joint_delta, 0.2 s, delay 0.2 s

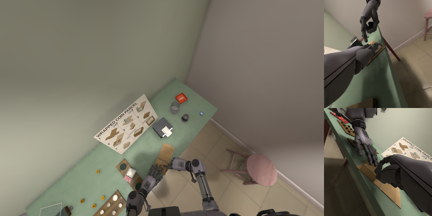R joints -31 -2 95 62 -66 -106, 152 -76 895, 8 33 -94, 21 92 34, 0, tips 33 78 94, 26 109 121, 5 40 64, -11 38 58, -27 36 55. L joints -44 -7 86 84 -29 -122, 75 73 843, 21 -12 -97, -72 65 -23, 32, tips 55 -104 74, 31 -145 94, 5 -156 98, -20 -146 96, -44 -122 85. Torso joints 744. Base. Camera 219 -6 1834, 40 -4 -91, -9 -100 0

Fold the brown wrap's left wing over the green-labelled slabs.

R499499500499500500500t500499500i500500500m500500500r500500500l500500500 L501494498465508524484t500500500i499506507m500510511r501505506l500500500
